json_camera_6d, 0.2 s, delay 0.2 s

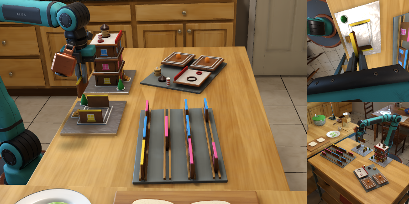R -249 -79 1441, 5 89 45, 100 -1 -9, 8. Base. Camera 1597, -5 -89 -45
{"arm": {"position": [-0.249, -0.079, 1.441], "rotation": [0.079, -0.448, 0.891, 0.996, -0.008, -0.092], "gripper": 0.008}, "base": [0.000, 0.000, 0.000]}

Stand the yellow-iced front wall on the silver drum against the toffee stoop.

{"arm": {"position": [-0.269, -0.014, 1.504], "rotation": [0.087, -0.456, 0.886, 0.995, -0.004, -0.100], "gripper": 0.009}, "base": [0.000, 0.000, 0.000]}
